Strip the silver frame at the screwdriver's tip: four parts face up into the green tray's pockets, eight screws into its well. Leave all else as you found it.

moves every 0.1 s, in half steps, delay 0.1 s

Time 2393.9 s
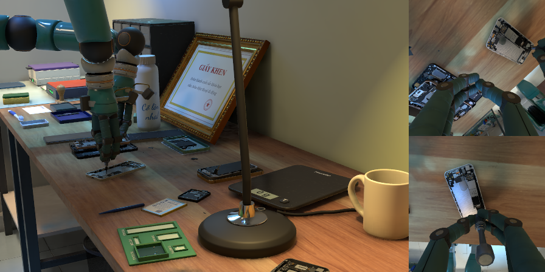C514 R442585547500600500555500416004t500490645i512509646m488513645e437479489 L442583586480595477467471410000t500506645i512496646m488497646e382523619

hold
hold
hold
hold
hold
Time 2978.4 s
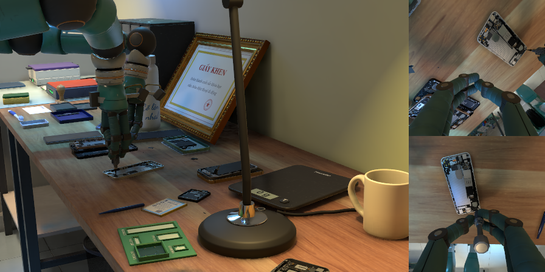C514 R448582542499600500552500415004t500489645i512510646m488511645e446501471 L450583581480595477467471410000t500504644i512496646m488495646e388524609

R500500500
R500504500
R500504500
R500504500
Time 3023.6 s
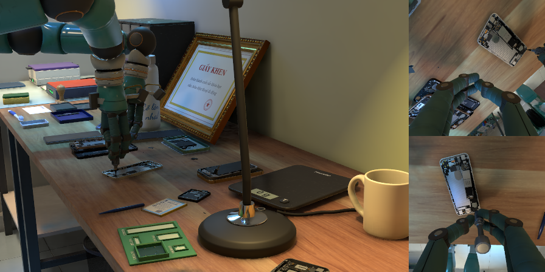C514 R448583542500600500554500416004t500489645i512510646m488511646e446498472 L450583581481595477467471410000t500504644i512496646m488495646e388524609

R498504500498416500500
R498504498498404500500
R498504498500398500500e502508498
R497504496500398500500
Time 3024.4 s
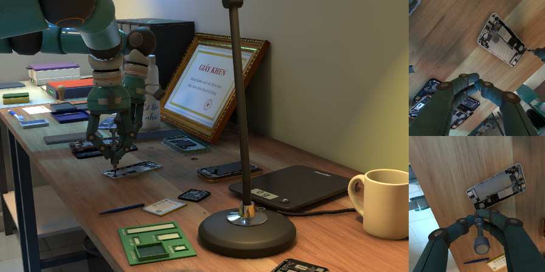C514 R447583542500600500588500547004t500489645i512510646m488511645e446500471 L450583581481595477467471410000t500504644i512496646m488495646e388524609

R501504496500440500500
R500504498498476500500
hold
hold
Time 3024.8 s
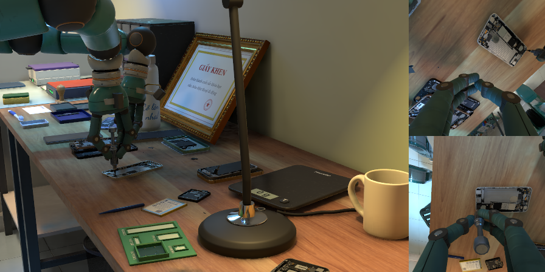C514 R447583542500600500572500569004t500489645i512510646m488511645e447501470 L450583581481595477467471410000t500504644i512496646m488495646e388524609

R501504496500472500500e499496496
R501504496500440500500
R499504496500416500500
R499504496498404500500e501508496
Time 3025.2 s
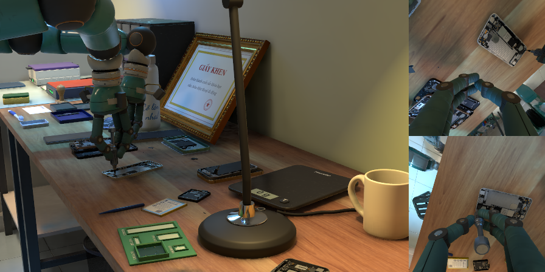C514 R447583541500600500541500591004t500489645i512510646m488511645e447502470 L450583581481595477467471410000t500504644i512496646m488495646e388524608

R501504496498398500500
R502504498498396500500e500500500
R504504497498396500500
R504504497498396500500
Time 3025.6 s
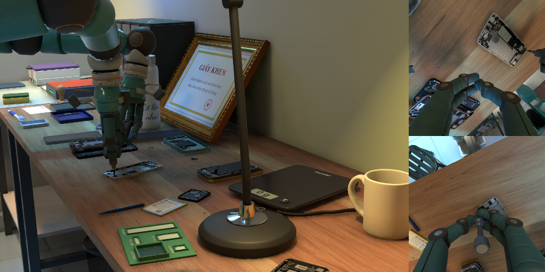C514 R447583541500600500468500595004t500489645i512510646m488511645e447502469 L450583581481595477467471410000t500504644i512496646m488495646e388524608

R504504497500396500500
R504504497500404500500e501506494
R502504498498438500500
hold
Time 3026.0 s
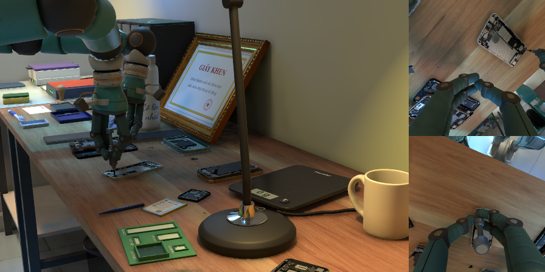C514 R448583540500600500418500557004t500489645i512510646m488511645e447503469 L450583581480595477467471410000t500504644i512496646m488495646e388524609

hold
hold
hold
hold
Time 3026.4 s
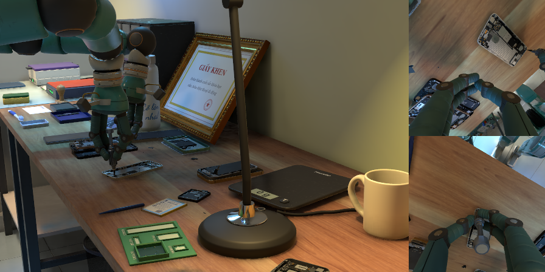C514 R448583540500600500417500555004t500489645i512510646m488511645e447503469 L450583581481595477467471410000t500504644i512496646m488495646e388524609

hold
hold
hold
R500498500
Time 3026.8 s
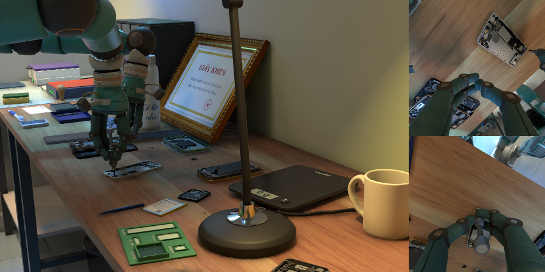C514 R448583540500600500417500555004t500489645i512510646m488511645e447503469 L450583581481595477467471410000t500504644i512496646m488495646e388524609

R500494500
R500494500
hold
R500498502
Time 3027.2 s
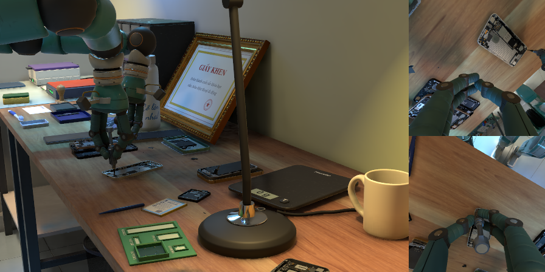C514 R447582540500600499417500555004t500489645i512510646m488511645e447503469 L450583581481595477467471410000t500504644i512496646m488495646e388524609

R501500504
R501502504
R500504502
R500504500
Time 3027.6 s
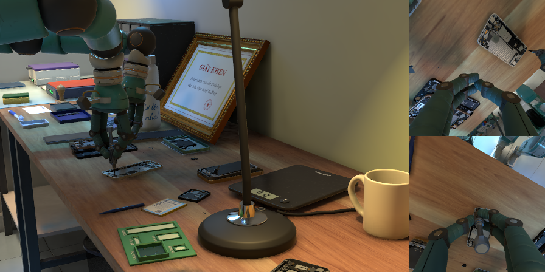C514 R448582541500600499417500556004t500489645i512510646m488511645e447503469 L450583581481595477467471410000t500504644i512496646m488495646e388524609

R500504498
R500504500
R500504500
hold
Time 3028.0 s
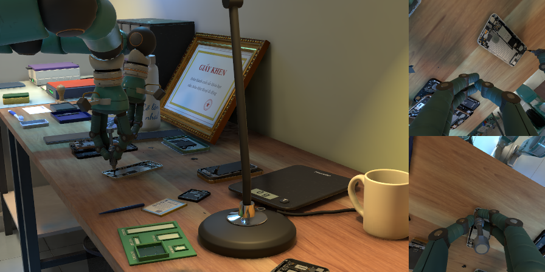C514 R448583541500600500417500556004t500489645i512510646m488511645e447504469 L450583581481595477467471410000t500504644i512496646m488495646e388524609

hold
R500498500
R500494500
hold
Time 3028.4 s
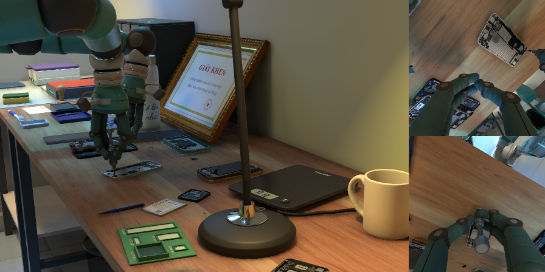C514 R448583541500600499417500556004t500489645i512510646m488511645e447504469 L450583581481595477467471410000t500504644i512496646m488495646e388524609

hold
R498500500
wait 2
R500502500
R500504500
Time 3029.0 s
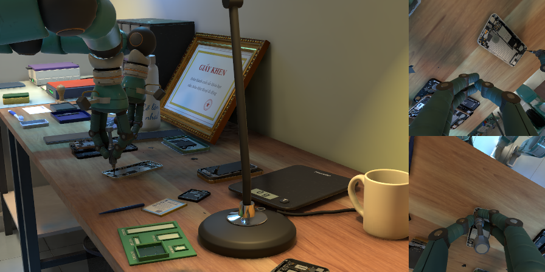C514 R447582541500600500417500556004t500489645i512510646m488511645e447503469 L450583581481595477467471410000t500504644i512496646m488495646e388524609

R500506500
hold
R500504500
Rt500520489i500485493m500483492
